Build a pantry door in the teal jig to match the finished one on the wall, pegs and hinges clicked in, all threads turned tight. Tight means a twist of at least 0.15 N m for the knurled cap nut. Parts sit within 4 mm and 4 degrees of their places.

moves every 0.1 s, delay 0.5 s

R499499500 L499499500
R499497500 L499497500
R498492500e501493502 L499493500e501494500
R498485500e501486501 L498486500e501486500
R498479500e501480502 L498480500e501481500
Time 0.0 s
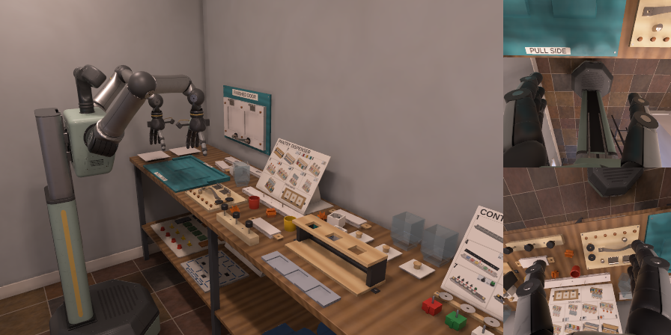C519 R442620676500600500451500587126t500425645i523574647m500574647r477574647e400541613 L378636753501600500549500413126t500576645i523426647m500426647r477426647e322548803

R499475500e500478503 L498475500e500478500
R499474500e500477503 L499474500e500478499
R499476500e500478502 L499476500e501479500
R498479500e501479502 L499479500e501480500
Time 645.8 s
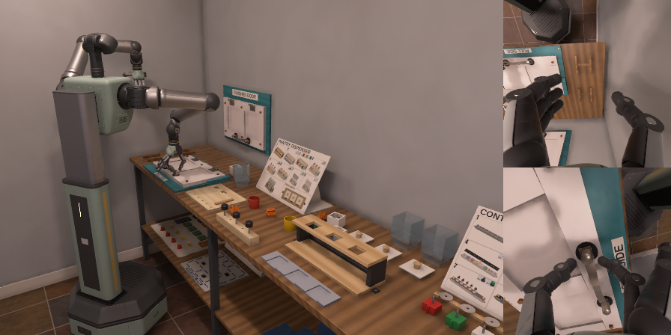C519 R391679784500600501406500465032t500475644i523602630m500524647r477602629e448577748 L320585887500600500456500590076t500548645i523454647m500454646r477454647e260509839

R475499536500481500500
R475499534500482500500
R477500532500483500500
R483504524501487500500
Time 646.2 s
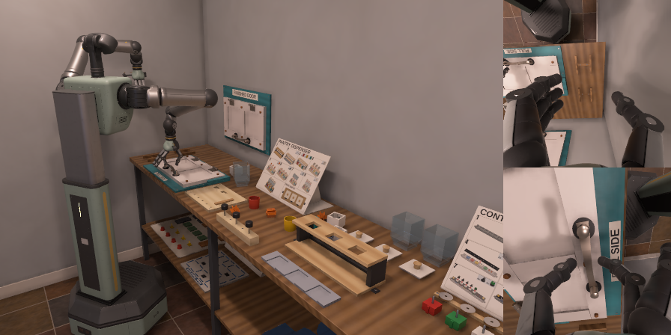C519 R385677794500600500414500449032t500475644i523602629m500524647r477602629e444576760 L320585887500600500456500590076t500548645i523454647m500454646r477454647e260509839

R489509515501492500500
R495514506500496500500
R499515501
R500509499
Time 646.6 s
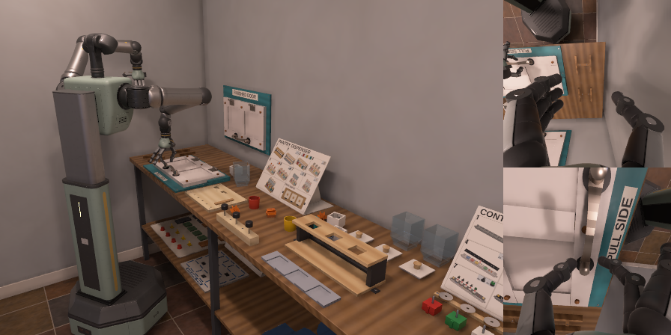C519 R374677809500600500431500427032t500475644i523602629m500524647r477602629e435576778 L320585887500600500456500590076t500548645i523454647m500454646r477454647e260509838

R500502499501500500500
hold
hold
Rt500502501m500496500
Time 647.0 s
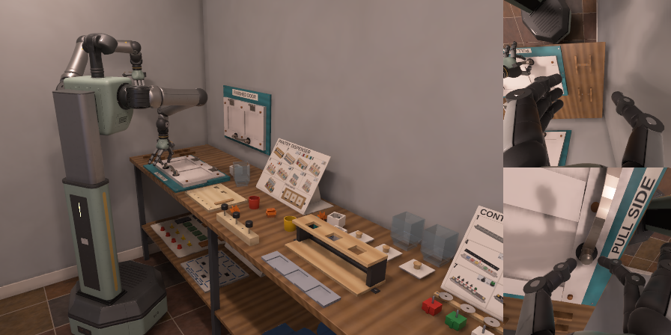C519 R370682816500600499440500420032t500475644i523602629m500524647r477602629e428579785 L320585887500600500456500590076t500548645i523454647m500454646r477454647e260509838

Rt500504501m500494500
hold
Rt500505500m500494500
Rt500506500m500494500
Rt500506500m500494500
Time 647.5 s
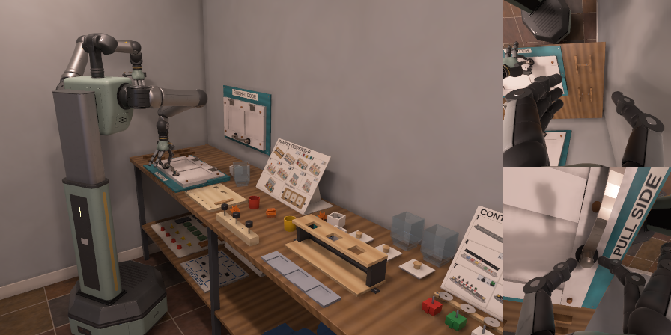C519 R370683816500600500440500420032t500475644i523602629m500524647r477602629e428580785 L320585887500600500456500590076t500548645i523454647m500454646r477454647e260509838

Rt500506500m500499500
Rt500507497i500499501m500489495r500500501
Rt500519491i500496503m500470484r500497502
Rt500529483i500494505m500456470r500494505
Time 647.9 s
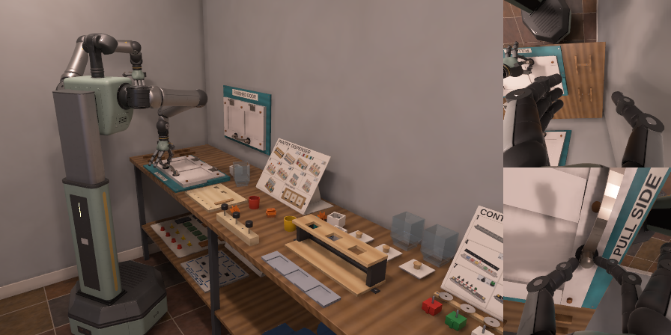C519 R370683816500600500440500420023t500478645i523602629m500518647r477602629e428580785 L320585887500600500456500590076t500548645i523454647m500454646r477454647e260509838

R499499499500505500500t500531481i500494505m500453466r500494505
R499499499500514500500t500531482i500494505r500494505
R499499499500521500500i500494505r500494505
R499498499500523500500i500493505m500454467r500493505
R499498499500523500500i500493504r500493504e501501499
